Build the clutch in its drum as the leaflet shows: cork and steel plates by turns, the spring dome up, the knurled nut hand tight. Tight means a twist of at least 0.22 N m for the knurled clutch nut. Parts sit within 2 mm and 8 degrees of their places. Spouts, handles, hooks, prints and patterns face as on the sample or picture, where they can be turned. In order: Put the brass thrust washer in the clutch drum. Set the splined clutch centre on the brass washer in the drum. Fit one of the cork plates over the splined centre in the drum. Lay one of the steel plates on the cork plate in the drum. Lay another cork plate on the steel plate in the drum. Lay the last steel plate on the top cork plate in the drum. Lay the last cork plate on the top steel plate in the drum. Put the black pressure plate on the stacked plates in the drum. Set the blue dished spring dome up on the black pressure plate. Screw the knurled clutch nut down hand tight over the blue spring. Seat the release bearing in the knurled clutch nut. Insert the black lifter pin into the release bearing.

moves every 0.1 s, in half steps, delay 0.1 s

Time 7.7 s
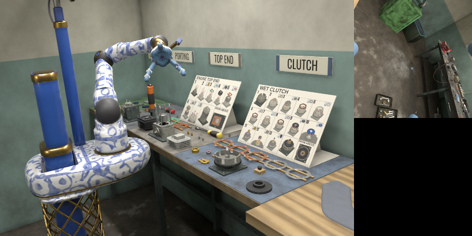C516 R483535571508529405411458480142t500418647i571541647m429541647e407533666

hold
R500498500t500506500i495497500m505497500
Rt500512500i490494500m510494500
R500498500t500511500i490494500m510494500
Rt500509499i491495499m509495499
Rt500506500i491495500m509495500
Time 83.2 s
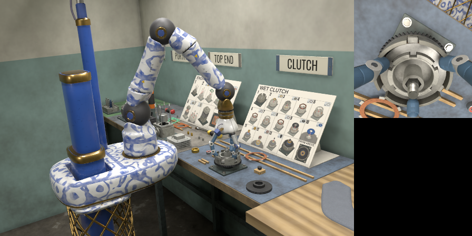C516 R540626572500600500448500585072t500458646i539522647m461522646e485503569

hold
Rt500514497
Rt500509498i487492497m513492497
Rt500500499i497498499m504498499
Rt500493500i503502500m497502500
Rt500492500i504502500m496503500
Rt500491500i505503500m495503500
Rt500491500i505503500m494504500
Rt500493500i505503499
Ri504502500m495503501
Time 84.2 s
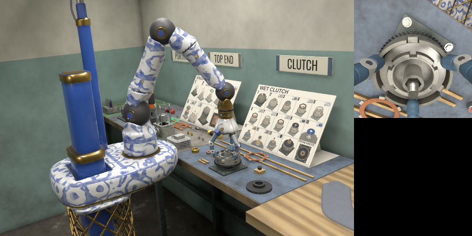C516 R540626572500600500448500585083t500449646i542525646m458525646e485503569

R500494500
R500484500t500494500i506503500m494504500
R505470503t500494500i506503500m494504500
R512460507500502500500t500499500i502501500m497501499
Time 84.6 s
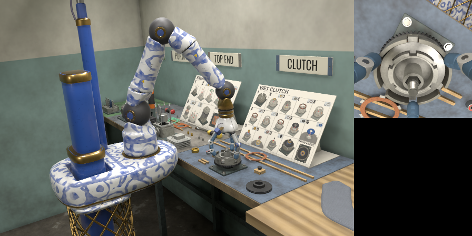C516 R540624572500600500448500585093t500445646i547527646m453527647e483502570

R530470517500506500500t500502500i499500500m501499500
R549486528500512500500t500503500i498499500
R569498539500516500500m502499500
R581506546500518500500t500501500
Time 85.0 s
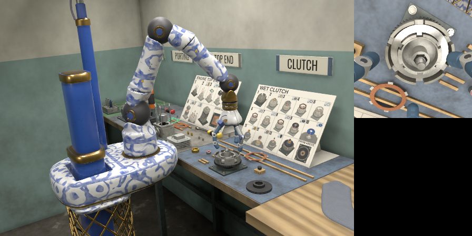C516 R548618576500600500453500589093t500446646i547527646m453527647e487504571

R587524551499520498500
R584544549499520498500
R574558544499516498500
R562562535499512498500
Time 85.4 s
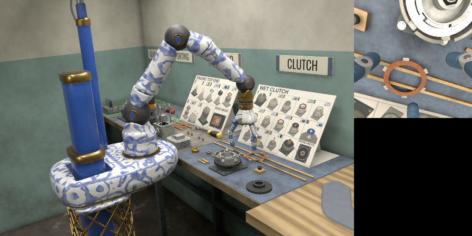C516 R567627588499600500468500595092t500446646i547527646m453527647e505515575

R537546523499510498500
R517526510
R507508504
R502502501
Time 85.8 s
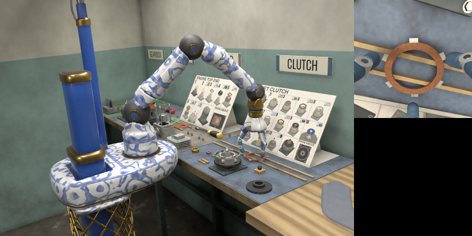C516 R573633591500600500472500596092t500446646i547527646m453527647e511520577

hold
hold
R498504501
R499510502500498500500
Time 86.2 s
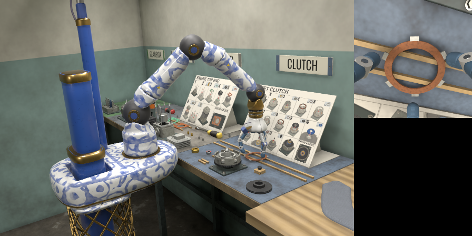C516 R573633591500600500472500596092t500446646i547527646m453527647e511520577

R499514502
R499516502500498500500
R499514502
R501510502
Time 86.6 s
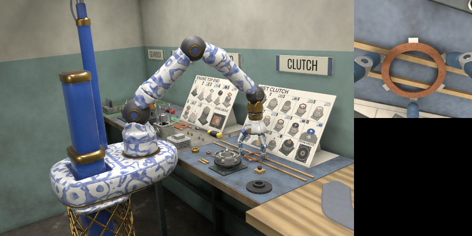C516 R573637592500600500470500596092t500446646i547527646m453527647e513522577

hold
hold
Rt500502500i497498500m503498500
Rt500504500i495497500m505497500
hold
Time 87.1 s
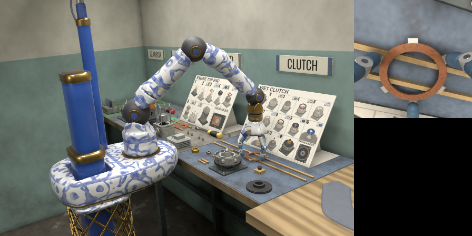C516 R573637592500600500470500596088t500448646i545526646m455526646e513522577

Rt500505500i495497500
Rt500505500i495498500m505497500
Ri495497500m505497500
Rt500507499i488494499m512493499
Rt500513498i482490497m518490497
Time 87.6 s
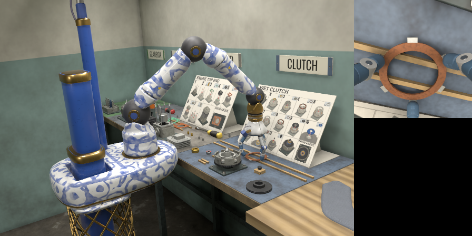C516 R573637592500600500470500596083t500452646i544525646m456525646e513522577

Ri481489497m519489497
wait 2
R499500498
R499494498
R495476497
R490454494500498500500
R477434486500494500500
R461422478500492500500
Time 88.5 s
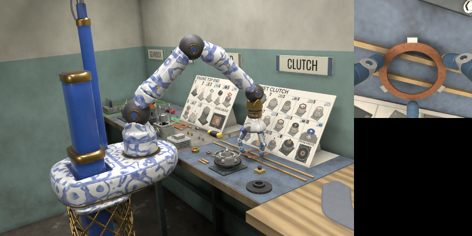C516 R571630591500600500469500595083t500452646i543525647m456525646e507517576

R445422467500488500500
R433430460501486502500
R428448456501484502500
R426470456501484502500
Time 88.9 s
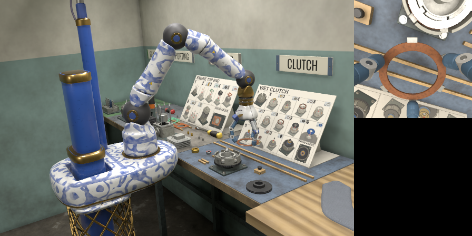C516 R559615584501600500461500592083t500452646i543525647m456525646e490505573

R426496456501484502500
R431518459501486502500
R445536467501488502500
R463542477499492502500
